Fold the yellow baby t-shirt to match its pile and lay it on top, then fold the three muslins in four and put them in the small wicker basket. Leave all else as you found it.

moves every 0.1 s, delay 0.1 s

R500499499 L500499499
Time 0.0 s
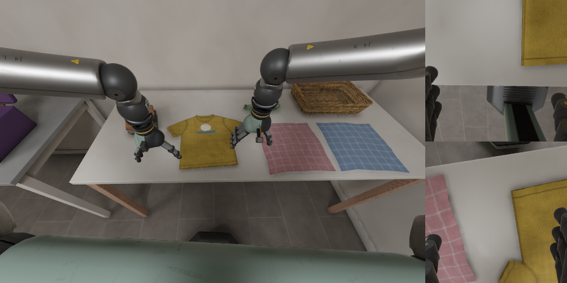C553 R541619340501600500400501505126t500425645i523574647m500574647r477574647e598520303 L450622325501600499600499496126t500576645i523426647m500426647r477426647e389521297

L500499508t500496500i500504500m500504500r500504500
L500499521500499500500t500493500i500507500m500507500r500507500
L501500530t500490500i500510500m500510500r500510500
R501500499 L501500533500498500500t500489500i500510500m500510500r500510500
L501499532t500491500i500511500m500511500r500511500
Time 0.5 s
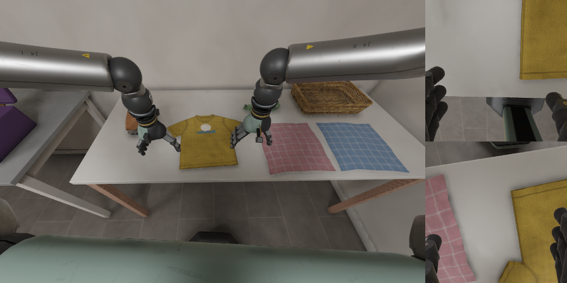C553 R540619340501600500400501505126t500425645i523574647m500574647r477574647e598520303 L450622335501600499600499497115t500567645i523435647m500435647r477435647e391521299

L500499532501498500500t500492500i500511500m500511500r500511500
L500499532t500494500i500511500m500511500r500511500
L500499532501499501500t500494500i500511500m500511500r500511500e519499512
L500499531501499501500t500493500i500511500m500511500r500511500e520499512
L500499532501498500500t500492499i500511500m500511500r500511500e520501512
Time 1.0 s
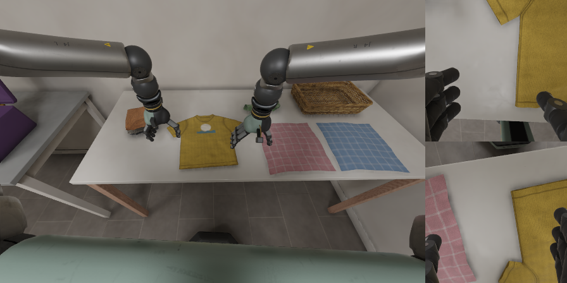C553 R541619340501600500400501505126t500425645i523574647m500574647r477574647e599520303 L450622353500600499600500500088t500557646i523451647m500451647r477451647e399522305

L500499532t500491499i500511500m500511500r500511500
L500499531500499500500t500491500i500511500m500511500r500511500
L500499531500498500500t500490500i500505500m500505500r500505500
L501499531501498500500t500490500i500505500m500505500r500505500
L501499531t500490500
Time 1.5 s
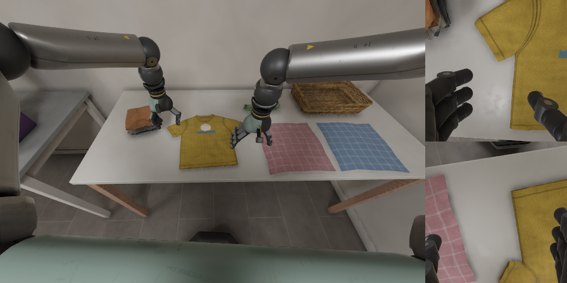C553 R540619340501600500400501505126t500425645i523574647m500574647r477574647e598520303 L450622371501600499600500503063t500545645i523465647m500465647r477465647e411523311

L500499531501499501500t500495500i500501500m500501500r500501500
L500499532501498501500t500492499i500506499m500506499r500506499
L500500532501498500500t500499500i500501500m500501500r500501500
L500499523t500496500
L500499509t500498500i500498500m500498500r500498500
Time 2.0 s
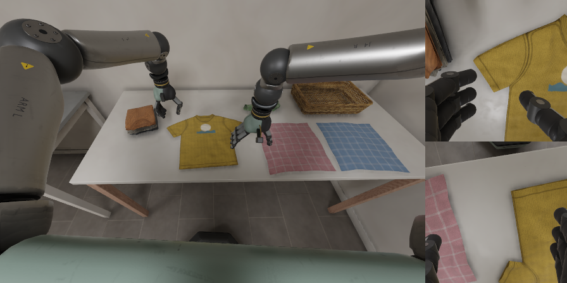C553 R540619339501600500400501505126t500425645i523574647m500574647r477574647e598520303 L450622389500600500600500506050t500537645i523469647m500469647r477469647e427528318

hold
hold
hold
hold
hold
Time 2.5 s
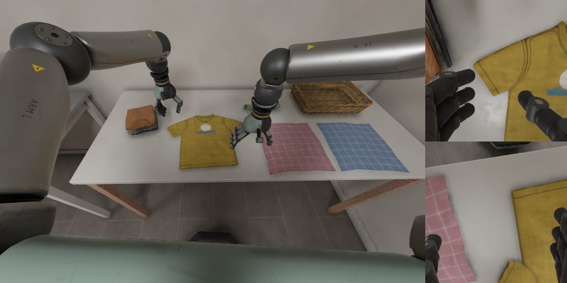C553 R540619339501600500400501505126t500425645i523574647m500574647r477574647e598520303 L450622391500600500600500506050t500535645i523467647m500467647r477467647e430530319

L500498497
hold
hold
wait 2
L501500498
L502500496 B501501500
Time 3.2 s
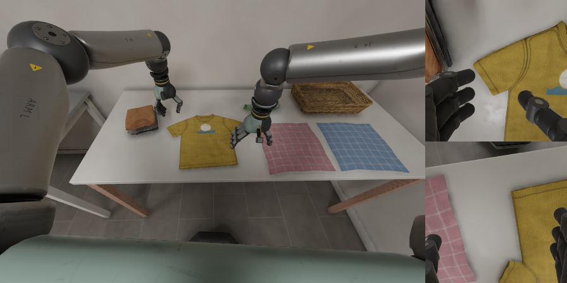C553 R540619339501600499400501505126t500425645i523574647m500574647r477574647e598520303 L450622390500600500600500506050t500535645i523467647m500467647r477467647e429529319

L503499495 B503503500
L503499494 B505505500
L504500493 B506506500
L505500492 B506507500
L508499490 B507508500
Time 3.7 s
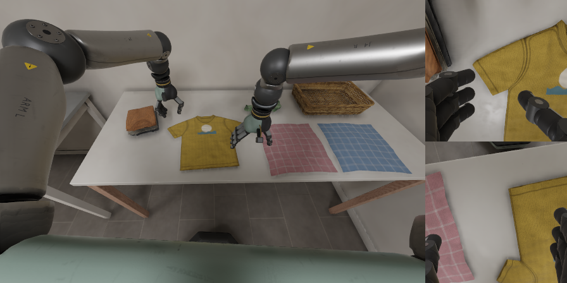C553 R540619340501600500400501505126t500425645i523574647m500574647r477574647e598520303 L451622388500600500600500506050t500535645i523467647m500467647r477467647e428528318

L509498489 B509508500
L509498489 B510509500
L509500489 B510510500
L510500488 B510511499
L510499486 B511512500
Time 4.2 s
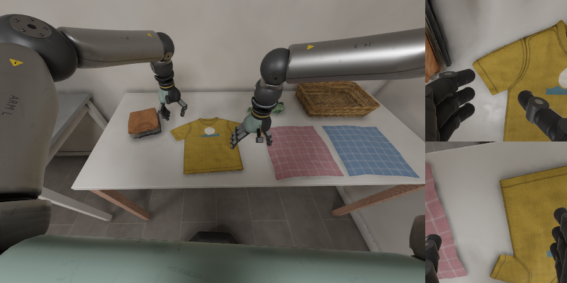C553 R540619340501600499400501505126t500425645i523574647m500574647r477574647e598520303 L456622383500600500600500506050t500535645i523467647m500467647r477467647e425527317

L511499486 B512512500
L510500487 B511511500
L511500487 B511511500
L510499488 B511511500
L510498488 B510510499
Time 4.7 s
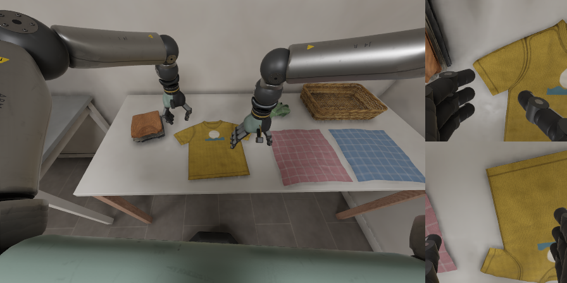C553 R540619339501600499400501505126t500425645i523574647m500574647r477574647e598520303 L462622376500600500600500506050t500535645i523467647m500467647r477467647e423525316

L509499489 B509509500
L509499489 B509509500
L507499491 B508508500
L506499492 B506507500
L505499493 B505506500
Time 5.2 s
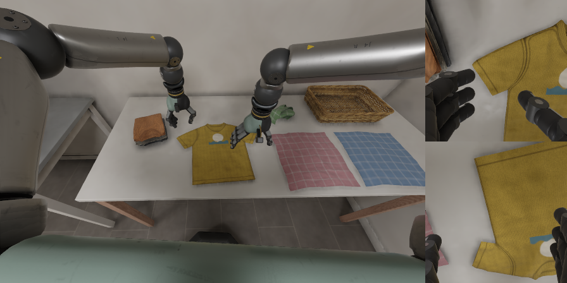C553 R540619339501600499400501505126t500425645i523574647m500574647r477574647e598520303 L467622371500600500600500506050t500535645i523467647m500467647r477467647e422525316

L504499494 B504504500
L503499495 B503503500
hold
hold
hold
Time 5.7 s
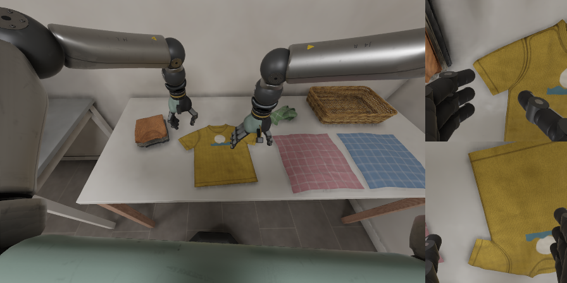C553 R540619339501600499400501505126t500425645i523574647m500574647r477574647e598520303 L469622369500600500600500506050t500535645i523467647m500467647r477467647e422525316

R492502494500499500500t500501500i500499500m500499500r500499500 L499502498t500498500i500502500m500502500r500502500
R484505490t500505500i500495500m500495500r500495500 L499505499t500495500i500505500m500505500r500505500
R480506488500499500500t500508500i500492500m500492500r500492500 L498506499
R479505488500498500500t500510500i500490500m500490500r500490500 L498505499t500495500i500505500m500505500r500505500
R480505488500498500500t500510499i500490499m500490499r500490499 L498505498t500498500i500501500m500501500r500501500
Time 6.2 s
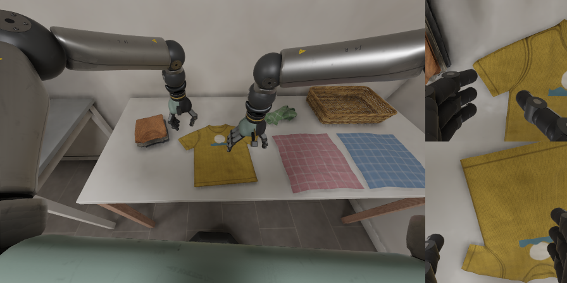C553 R535621336501600499400501504122t500429645i523569647m500569647r477569647e595521305 L468624369500600500600500506044t500532645i523471647m500471647r477471647e422526316

R481506487500498500500t500508500i500489500m500489500r500489500 L498506498t500492498i500504499m500504499r500504499
R482506487t500507500i500489500m500489500r500489500 L498506499500499500500t500498500i500501500m500501500r500501500
R481505488500498500500t500506500i500489500m500489500r500489500 L498505499t500496499i500502500m500502500r500502500
R481505488t500507500i500489500m500489500r500489500 L499505499t500490498i500505499m500505499r500505499
R480506488501498501500t500507500i500489500m500489500r500489500e484502506 L498506499t500498500i500501500m500501500r500501500
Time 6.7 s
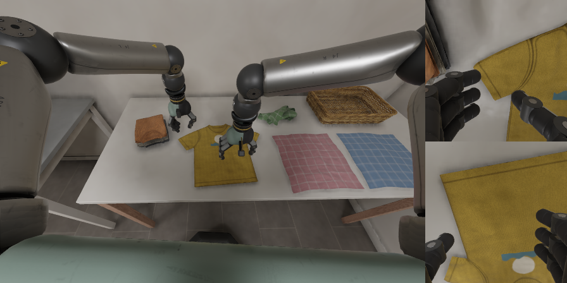C553 R524624330501600499400501500093t500441646i523552647m500552647r477552647e588523309 L467627369500600500600500507035t500527644i523474646m500474646r477474646e421528317

R481506488t500508499i500489500m500489500r500489500 L498505499t500502501
R481505488500499500500t500509499i500488500m500488500r500488500 L498505498
R481505488500498500500t500510500i500488500m500488500r500488500 L499506498
R481506488t500510500i500488500m500488500r500488500 L499506498
R481506488500498501500t500510500i500494500m500494500r500494500 L499505499
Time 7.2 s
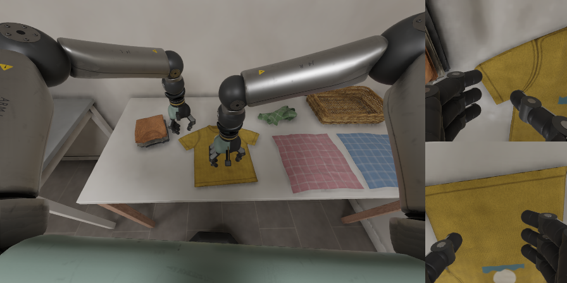C553 R514628324501600500400501497066t500451645i523536647m500536647r477536647e579525312 L467631369500600500600500507033t500526645i523475646m500475646r477475646e421530317

R481505488t500510500i500495500m500495500r500495500 L499505499500499500500
R481505488500498500500t500510500i500496500m500496500r500496500 L499505499
R481506488t500511500 L499505499
R481506488500499500500t500503499 L498505498
R482505488500498500500t500513497i500492498m500492498r500492498 L498505498
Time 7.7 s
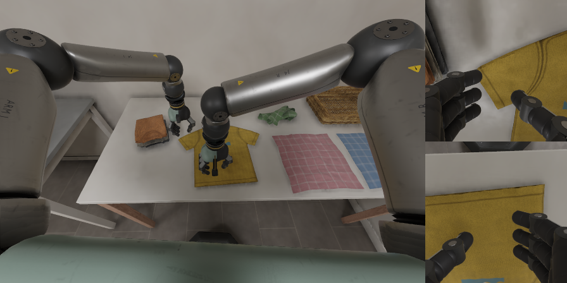C553 R503631318500600500400500494044t500465645i523527647m500527647r477527647e569528314 L466635369500600500600500508034t500527645i523475646m500475646r477475646e421532318

R481505487t500502500i500499500m500499500r500499500e482503502 L499505499
R482506488500499501500t500504500e481503501 L500505499
R487507493t500506499i500499500m500499500r500499500e486505501 L500505498
R492508497t500502500i500502500m500502500r500502500 L499505499
R494508498t500501501 L499506499
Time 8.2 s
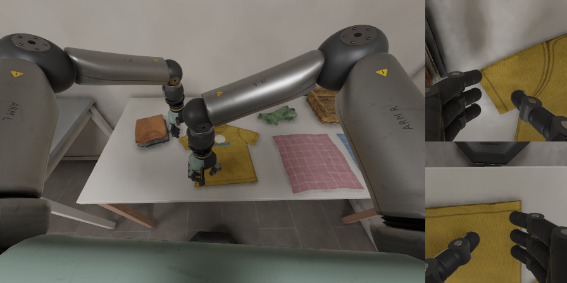C553 R493635313500600500400500492034t500472644i523524647m500524647r477524647e559530315 L465638369500600500600500508034t500527645i523475646m500475646r477475646e420533318

R494508499 L499506499500499500500
R494508498 L499505498
R494509498 L499505499
R494508498 L499505499
R494508499 L499505499
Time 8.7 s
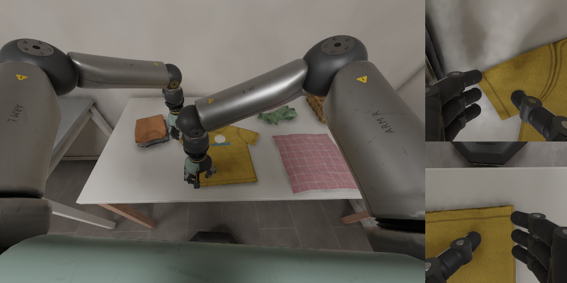C553 R490640313500600500400500492035t500473645i523525646m500525646r477525646e555534316 L464641369500600500600500509034t500527645i523475646m500475646r477475646e420535318

R494508499 L499505499
R495508498 L499505499
R497504499 L499503498
R499501499 L500500498
hold
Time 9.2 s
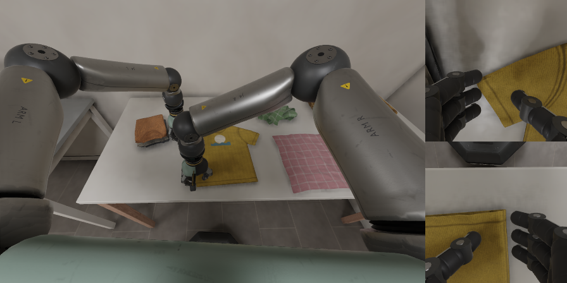C553 R486644312500600500400500492035t500473645i523525646m500525646r477525646e551537316 L463644369500600500600500509034t500527645i523475646m500475646r477475646e420537318

hold
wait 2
R502499498
L501498500
hold
L501499499
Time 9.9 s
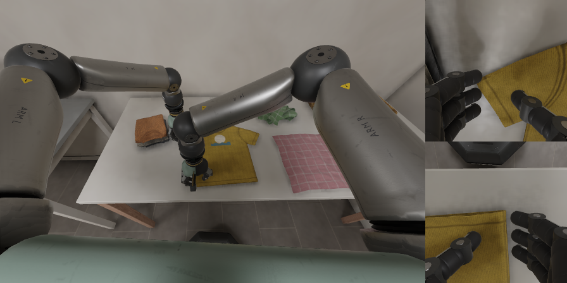C553 R487644312500600500400500492035t500473645i523525646m500525646r477525646e551537316 L463644369500600500600500509034t500527645i523475646m500475646r477475646e420537318

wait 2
R501502499 L501502499
R501505499 L502506500
R501507499 L502507500
R501507499 L502507500
R500506499 L501505500
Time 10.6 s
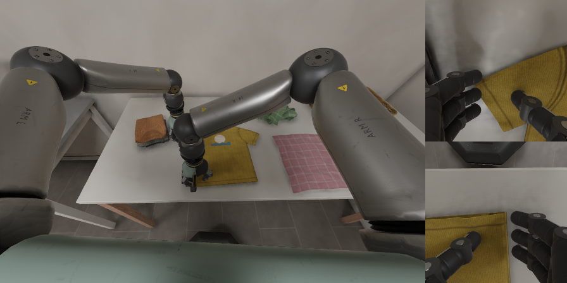C553 R487646312500600500400500492035t500473645i523525646m500525646r477525646e551538316 L464646369500600500600500509034t500527645i523475646m500475646r477475646e421539319

R500504499 L501503499
R501502499 L501502499
R501502499 L501502499
hold
hold
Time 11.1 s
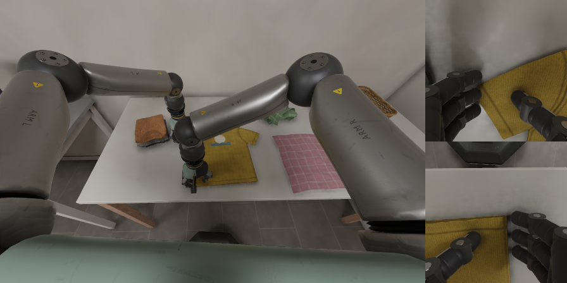C553 R487649312500600500400500492035t500473645i523525646m500525646r477525646e550540317 L464649369500600500600500509034t500527645i523475646m500475646r477475646e421540319

R501501499 L500501499
R501502499 L500502499
Rt500499500 Lt500501500
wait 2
Rt500501500 Lt500500501
Rt500505499i500498500m500498500r500498500 Lt500494499i500503500m500503500r500503500
Rt500501500i500499500m500499500r500499500 Lt500487497i500506499m500506499r500506499
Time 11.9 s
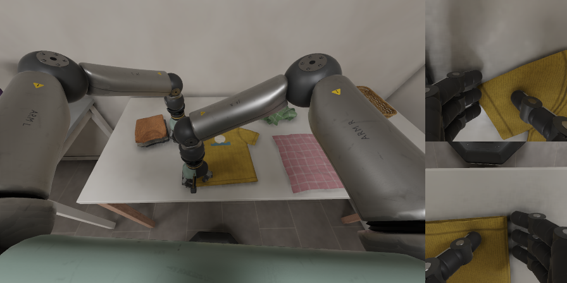C553 R487649312500600500400500492034t500473645i523525646m500525646r477525646e550540317 L464649370501600500600499509034t500527645i523475646m500475646r477475646e421541320

Rt500503500i500498500m500498500r500498500 Lt500483495i500508498m500508498r500508498
Rt500509498i500495499m500495499r500495499 Lt500481493i500510497m500510497r500510497
Rt500502500i500497500m500497500r500497500 Lt500488496m500508499
Rt500506498i500497499m500497499r500497499 Lt500497500i500504500m500504500r500504500
Rt500510497i500494499m500494499r500494499 Lt500503503i500500502m500500502r500500502
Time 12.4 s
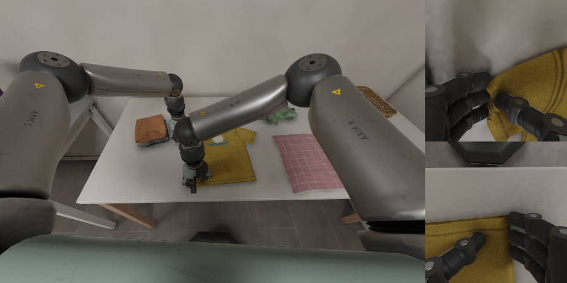C553 R487649312500600500400500492025t500479644i523521646m500521646r477521646e550540317 L464650369500600500600500509004t500508639i523486644m500486644r477486644e421541319

Rt500517494i500491497m500491497r500491497 Lt500505503
Rt500516494i500491498m500491498r500491498 Lt500507503i500497501m500497501r500497501
Rt500511496i500493498m500493498r500493498 Lt500510503i500496501m500495502r500496501
Rt500502500i500497500m500497500r500497500 Lt500510503i500495501m500494502r500495501
Rt500497503i500500501m500500501r500500501 Lt500509503m500494502r500497501
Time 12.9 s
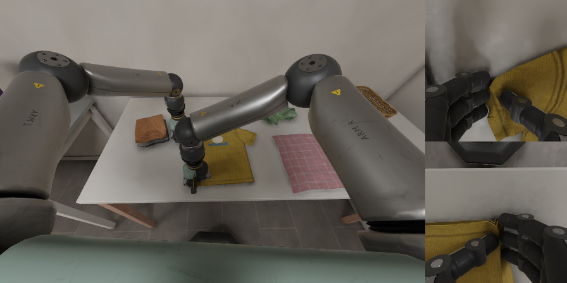C553 R487649312500600500400500492000t500494638i523511644m500512644r477512644e550541317 L464649369500600500600500509012t500515643i523483646m500485645r477483646e421541319

Rt500494504i500502502m500501502r500502502 Lt500508503m500494502
Lt500502501i500501500m500499501
Rt500493503i500503501m500502501r500503501 Lt500496499i500503499m500502499r500503499
Rt500492503i500504501m500504501r500504501 Lt500491497i500505498m500505498r500505498
Rt500492503i500504501m500504501r500505501 Lt500490496i500505498m500506498r500506498
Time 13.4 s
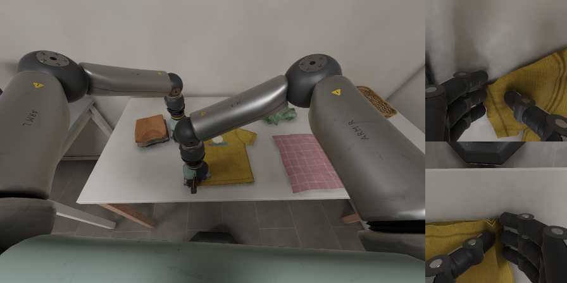C553 R487649312500600500400500492008t500488642i523514645m500514646r477513645e550541317 L464649370500600500600500509017t500518644i523482646m500483646r477482646e421540320

Rt500494503i500501501m500501501r500502502 Lt500486495i500507498m500508498r500507498
Rt500496502i500501501m500501500r500502501 Lt500486494i500508498m500508498r500508498
Rt500501500i500499500m500498500r500499500 Lt500490497
Rt500506498i500497499m500496499r500497499 Lt500496499i500503500m500504500r500503500
Rt500511496i500494498m500493498r500494498
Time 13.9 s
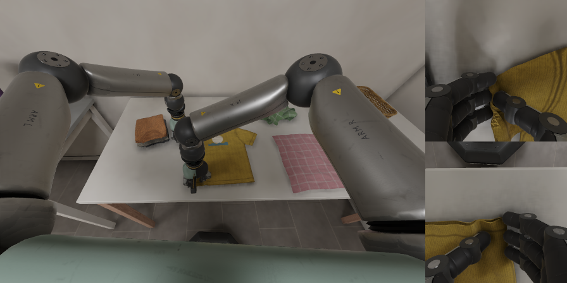C553 R487649312500600500400500492013t500485644i523516647m500516646r477516646e550540317 L464650369500600500600500509000t500506640i523492643m500488644r477491644e421541320

Rt500515493i500491497m500491497r500491497 Lt500497500
Rt500521489i500488495m500488495r500488495 Lt500489495i500505499m500510497r500505498
Rt500521488i500487495m500487495r500487495 Lt500480488i500511496m500515495r500511496
Rt500520488i500490496m500485494r500490496 Lt500479487i500511496m500516494r500511496
Rt500517490i500493498m500483493r500493498 Lt500479487i500508497m500518494r500509497
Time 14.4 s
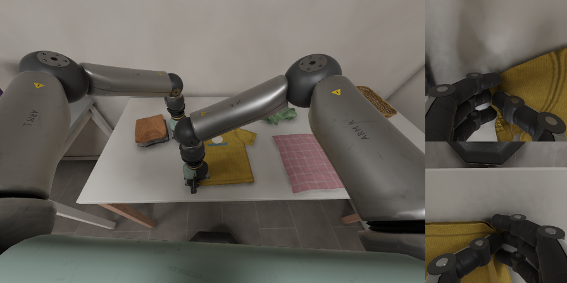C553 R487649312500600500400500492000t500501637i523502641m500513646r477503642e550541317 L464649370500600500600500509000t500504641i523498642m500487645r477497642e421541320

Rm500481492r500494498 Lt500479486i500505498m500519493
Rt500513492i500497500m500480492 Lm500520493r500504499
Rm500479492 Lt500480487i500502500m500521492
Rt500514492i500498500r500496499
Rt500514491r500496499 Lt500480487m500522492
R501498499t500515490i500498499m500478491r500495498 L500497499i500501500r500502499
R500492499t500515490i500498499m500477491 L500490499
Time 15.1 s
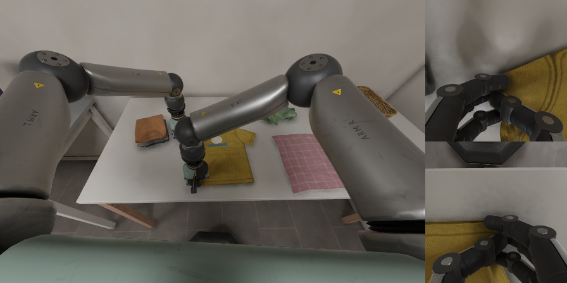C553 R487649312500600500400500492000t500504638i523496640m500514647r477498641e550541317 L464649370500600500600500509000t500502640i523505640m500486646r477504641e421540320

R500486499500500501500 L500481499500499499500i500502500m500524491r500503499
R501482499500499503500i500498500r500496499 L500473498501499497500t500485490m500526490
R502480499500499504500t500515490m500476490 L500468498501500496500i500502499m500527489r500503499
R501480499500500504500e514488499 L500467498500500496500r500503499
R501484498500500504500t500516489i500498500m500475489r500497499e513490499 L501474499500500497500t500486491i500502499m500527488r500503499
